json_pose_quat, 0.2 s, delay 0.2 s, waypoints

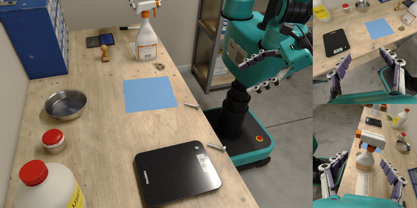R 544 -112 227, 2 82 -58, 100 -2 0, 100. L 372 438 201, 67 -29 -68, -27 -95 13, 89. Camera 776 891 615, -19 -70 -69, -96 27 0
{"right": {"position": [0.544, -0.112, 0.227], "rotation": [0.322, -0.632, -0.623, -0.330], "gripper": 0.100}, "left": {"position": [0.372, 0.438, 0.201], "rotation": [0.114, 0.911, -0.102, 0.383], "gripper": 0.089}}

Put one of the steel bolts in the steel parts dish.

{"right": {"position": [0.481, -0.152, 0.246], "rotation": [0.323, -0.631, -0.624, -0.329]}, "left": {"position": [0.421, 0.497, 0.129], "rotation": [0.104, 0.914, -0.240, 0.310], "gripper": 0.044}}
